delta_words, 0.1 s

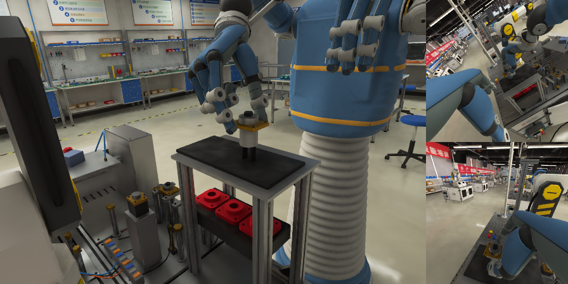R 57 144 514, 29 88 -38, -72 -6 -69, 43, tips 27 27 197, 27 123 200, 11 70 119, -18 65 106. L 313 48 603, 0 100 0, 73 0 69, 154, tips 27 17 196, 37 -167 198, 7 -168 200, -22 -169 194. Camera 1498, -2 35 94, 100 6 0

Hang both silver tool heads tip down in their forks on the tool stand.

R right 1 down 2 near 2 tipaway 0 open 1t500500500i500500500m500500500r500500500 L down 1 near 1
